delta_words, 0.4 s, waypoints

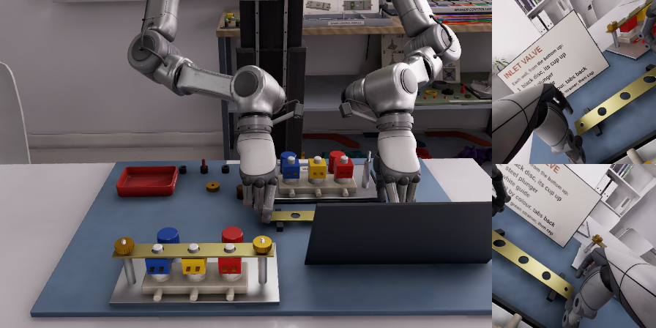R 26 476 679, 0 100 0, 0 0 -100, 29, tips 15 20 122, 17 82 124, 7 47 80, -11 43 71. L 253 476 677, 0 100 0, 0 0 100, 29, tips 15 -19 122, 16 -82 124, 7 -47 80, -11 -43 71. Base. Camera 518, -1 48 88, 100 2 0

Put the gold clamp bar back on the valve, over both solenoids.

R down 20 away 1 tipnear 2 close 16t502510500i501489500m500500500r500500500 L right 1 down 19 away 1 tipnear 2 close 17t502489500i501509500m500500500r500500500 B500500500
